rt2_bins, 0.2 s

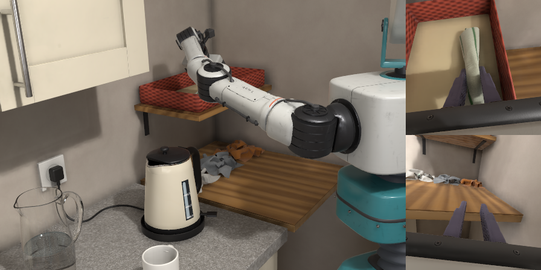R 431 -133 19, 91 40 -1, 40 -91 0, 31. L 735 179 295, 41 -52 -75, -79 -62 0, 27. Base. Camera -736 741 672, 90 -30 -33, -33 -94 -4

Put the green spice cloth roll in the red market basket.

0 128 128 128 128 128 128 193 128 128 128 128 128 128 172 128 128 128
